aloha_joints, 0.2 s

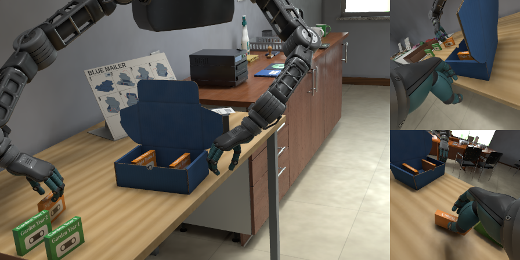R joints -3 63 -11 50 116 -82 -90, 300 -603 82, -28 23 -93, 65 76 -1, 32, tips 15 23 124, 21 71 125, 4 71 125, -13 71 122. L joints 44 11 -80 68 93 -48 -58, 393 -116 59, -19 -13 -97, 10 98 -15, 40, tips 15 -19 124, 21 -74 125, 4 -74 125, -13 -75 122. Torso joints 509. Base. Camera 1626 -815 644, -85 43 -31, 47 88 -7
[0.762, 0.200, -1.405, 1.194, 1.627, -0.838, -1.008, 0.42, 0.015, -0.019, 0.124, 0.021, -0.074, 0.125, 0.004, -0.074, 0.125, -0.013, -0.075, 0.122, -0.059, 1.102, -0.190, 0.873, 2.021, -1.424, -1.571, 0.34, 0.015, 0.023, 0.124, 0.021, 0.071, 0.125, 0.004, 0.071, 0.125, -0.013, 0.071, 0.122, 0.509, 0.000, 0.000, 0.000]

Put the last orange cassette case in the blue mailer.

[0.762, 0.200, -1.404, 1.193, 1.628, -0.838, -1.009, 0.43, 0.015, -0.019, 0.124, 0.021, -0.075, 0.125, 0.005, -0.074, 0.125, -0.013, -0.075, 0.122, 0.051, 1.032, -0.242, 0.747, 1.953, -1.438, -1.630, 0.34, 0.015, 0.023, 0.124, 0.021, 0.071, 0.125, 0.004, 0.070, 0.125, -0.012, 0.071, 0.122, 0.509, 0.000, 0.000, 0.000]
